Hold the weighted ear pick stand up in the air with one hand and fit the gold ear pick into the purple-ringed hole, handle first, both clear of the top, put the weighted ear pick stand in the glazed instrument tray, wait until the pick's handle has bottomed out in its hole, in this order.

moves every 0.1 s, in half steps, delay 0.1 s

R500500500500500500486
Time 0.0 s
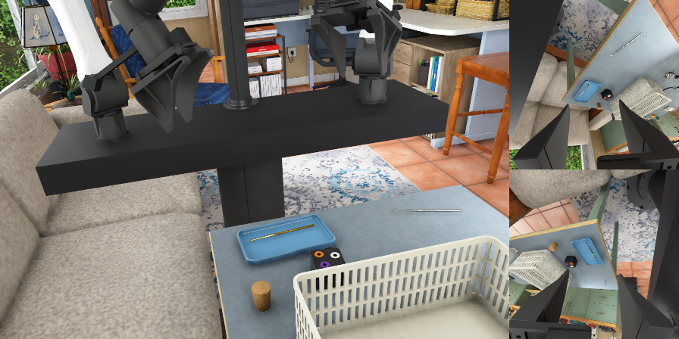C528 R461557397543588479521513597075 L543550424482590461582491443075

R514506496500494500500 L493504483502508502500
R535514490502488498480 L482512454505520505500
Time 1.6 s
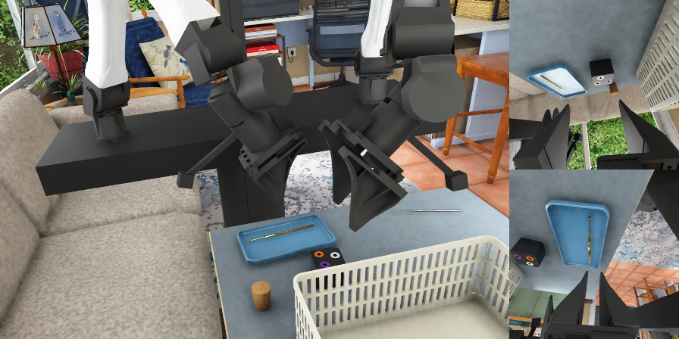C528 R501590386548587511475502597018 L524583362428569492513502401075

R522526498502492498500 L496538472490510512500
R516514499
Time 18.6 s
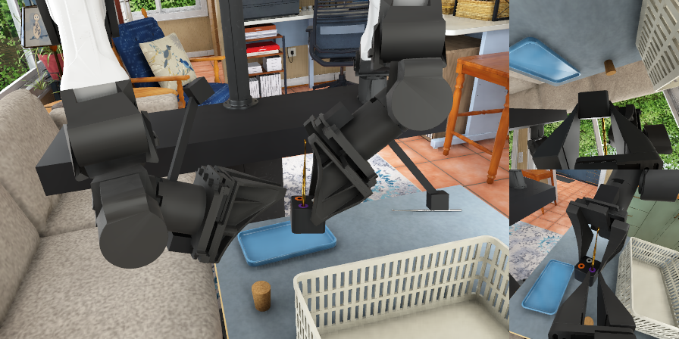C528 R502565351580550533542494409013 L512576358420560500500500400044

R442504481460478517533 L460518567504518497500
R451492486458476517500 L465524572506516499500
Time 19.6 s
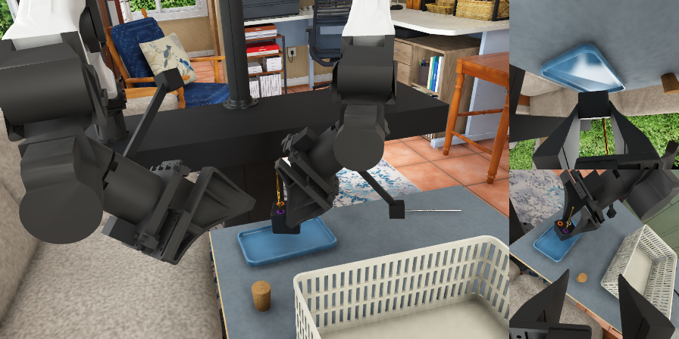C528 R488565346563573526563472428075 L506590378426565519486513402044

L492514499499500508500
L491526497500498512500
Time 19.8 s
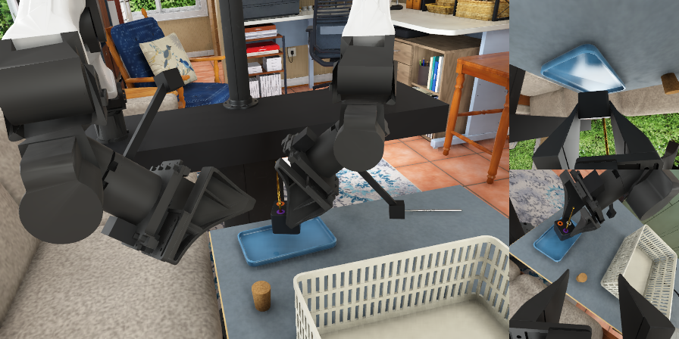C528 R488564346563573526563471428075 L506590378426565519486513402044

L489528498
L489524498
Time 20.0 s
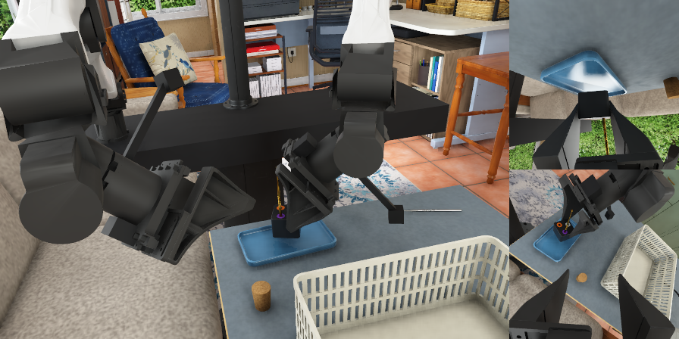C528 R488565346563573526563471428075 L506593378426564518487513402044

L493518495
L493512495
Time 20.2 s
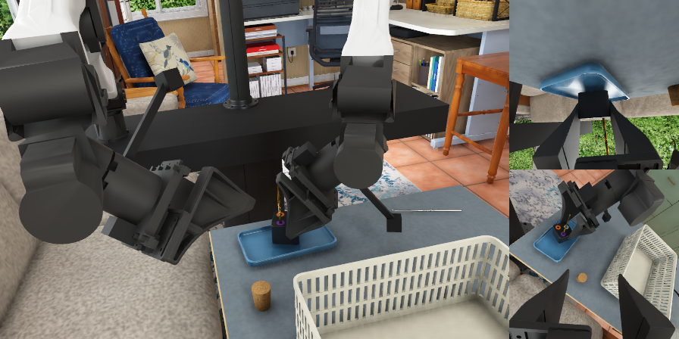C528 R488565346563573526563471428075 L506597379425564519487513402044

L493506497
hold
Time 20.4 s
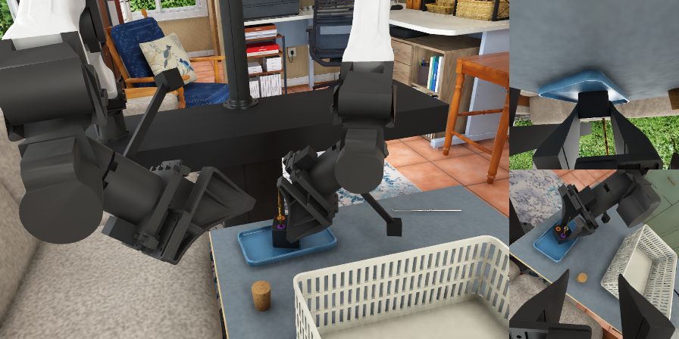C528 R488565346563573526563471428075 L506598378425563518487513402044

hold
L494504499501500504514
L496502499
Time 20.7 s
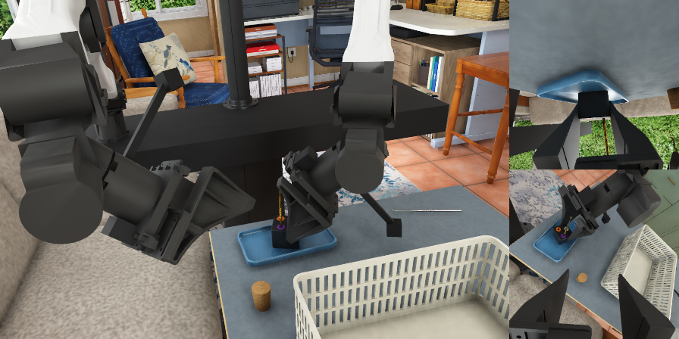C528 R488565346563573526563471428075 L506598378425563518487512402044

hold
L498500498501500504517
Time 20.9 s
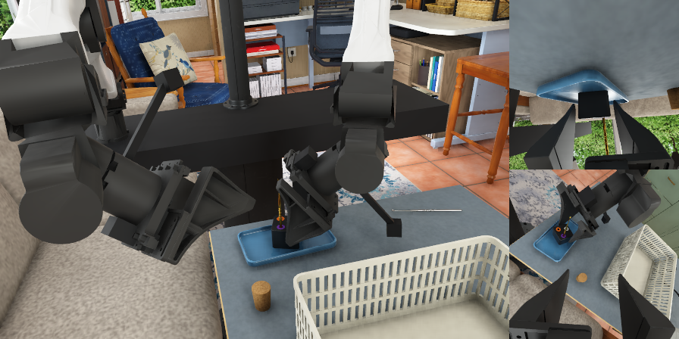C528 R488565346563573526563471428075 L506598378425563518487512402058

L505484493499500504500
L516464487496500503500
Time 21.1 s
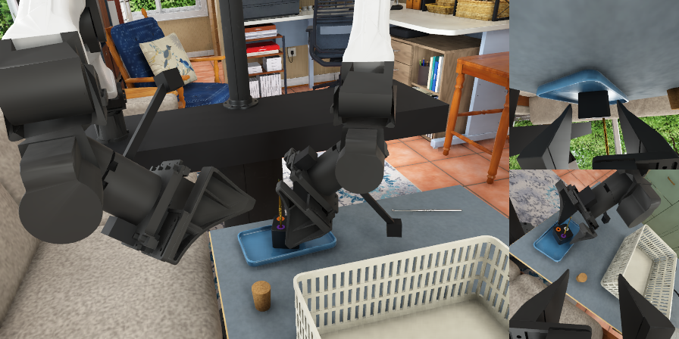C528 R488565346563573526563471428075 L506598378425563518487512402075

L532444483
L545424479494500501500
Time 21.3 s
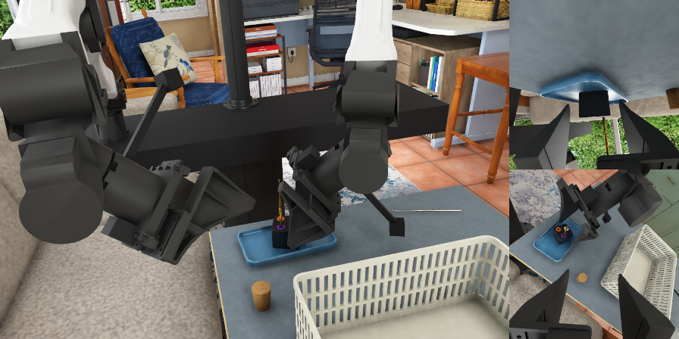C528 R488565346563573526563471428075 L507597378425563518487512402075

L553408475
L553400477
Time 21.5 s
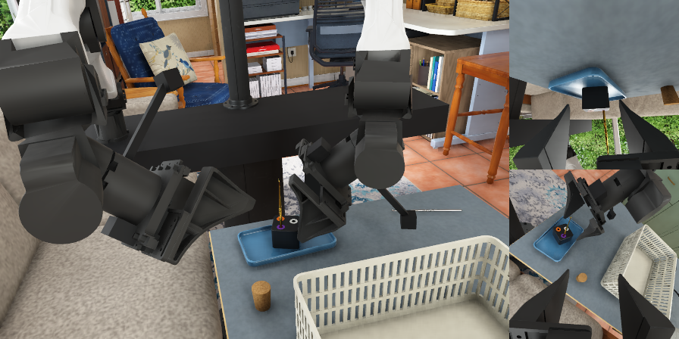C528 R488565346563573526563471428075 L512592377425563519487514402075

L551400480
L548404484
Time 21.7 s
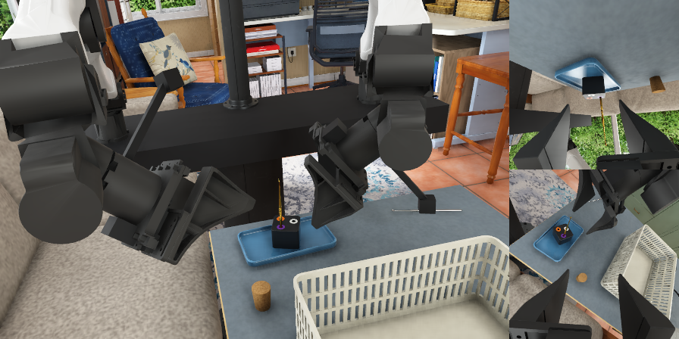C528 R488565346563573526563471428075 L517584375425563518487513402075

L542416487
L533430491
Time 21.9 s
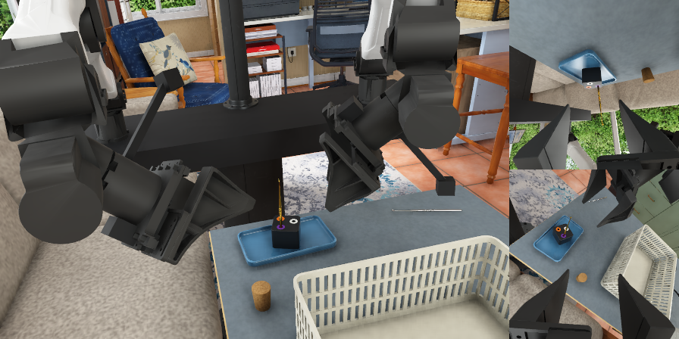C528 R488565346563573526563471428075 L521578374425563518487512402075

L521450493
hold
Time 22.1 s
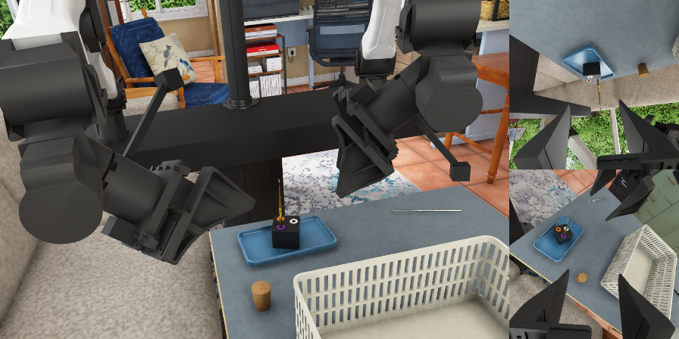C528 R488565346563573526563471428075 L525571374424563518487513402075

hold
hold
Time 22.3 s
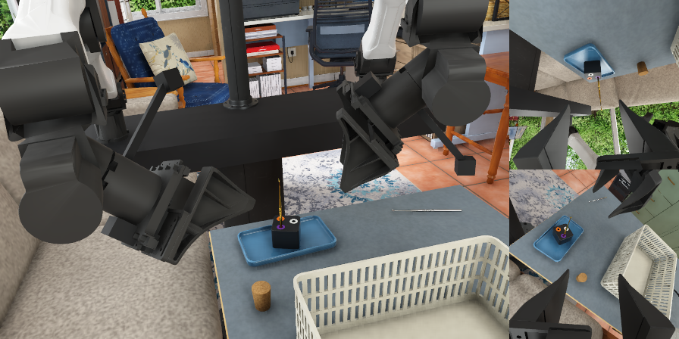C528 R488565346563573526563471428075 L526570374424563518487514402075

hold
hold
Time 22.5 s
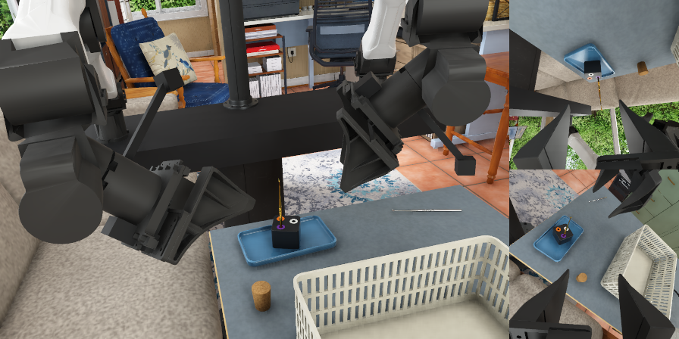C528 R488565346563573526563471428075 L526570374424563518487514402075

hold
hold
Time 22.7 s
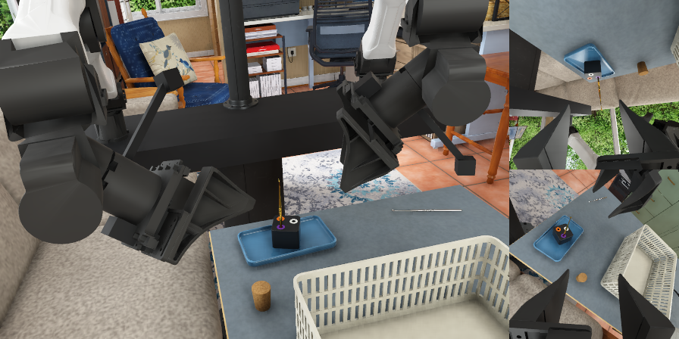C528 R488565346563573526563471428075 L526570374424563518487514402075

hold
hold
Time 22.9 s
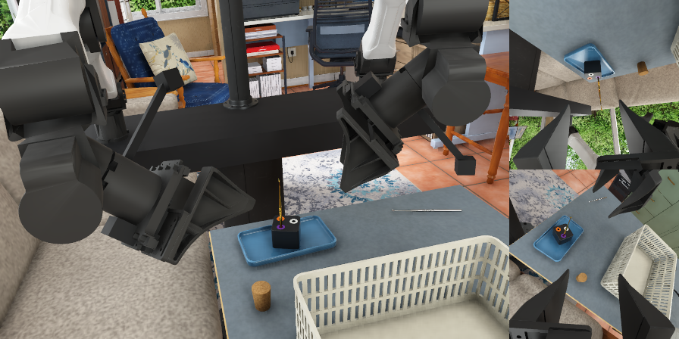C528 R488565346563573526563471428075 L526570374424563518487514402075

hold
hold
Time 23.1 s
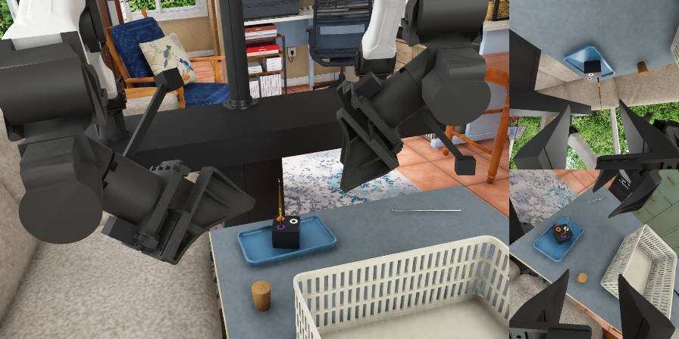C528 R488564346563573526563471428075 L526570374424563518487514402075

hold
hold
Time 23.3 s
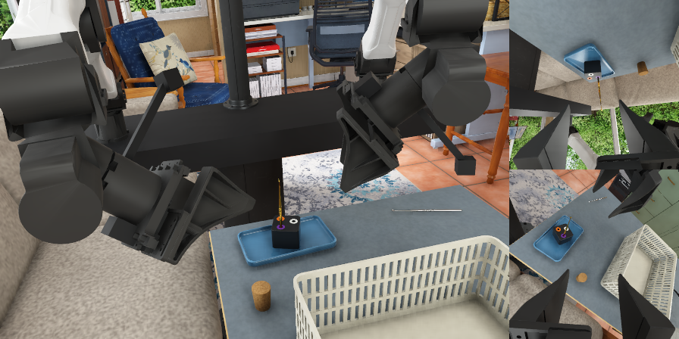C528 R488564346563573526563471428075 L526570374424563518487514402075

hold
hold
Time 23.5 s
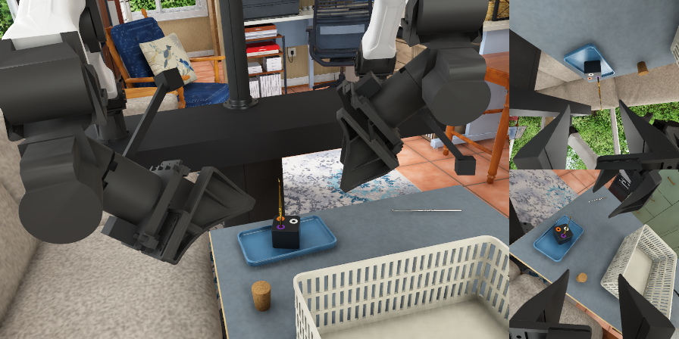C528 R488564346563573526563471428075 L526570374424563518487514402075

hold
hold
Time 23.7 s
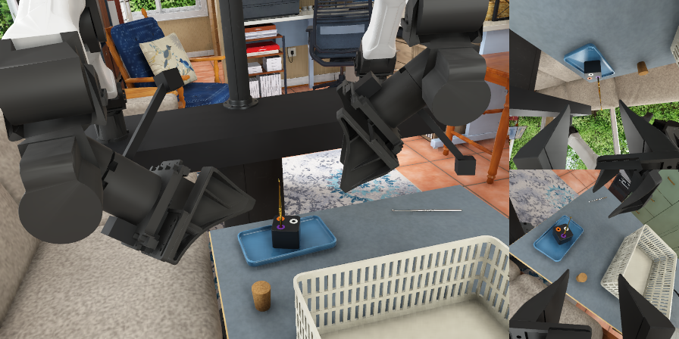C528 R488564346563573526563471428075 L526570374424563518487513402075

hold
hold
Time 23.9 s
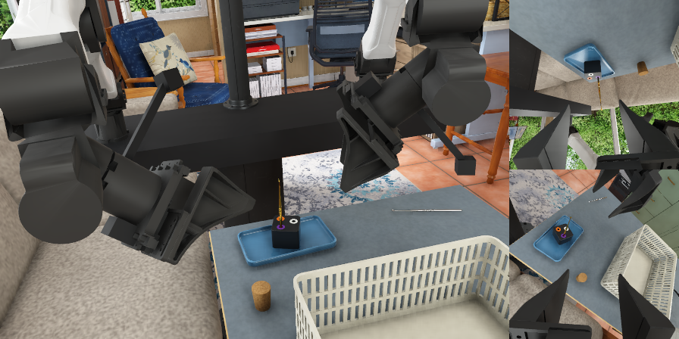C528 R488564346563573526563471428075 L526570374424563518487513402075

hold
hold
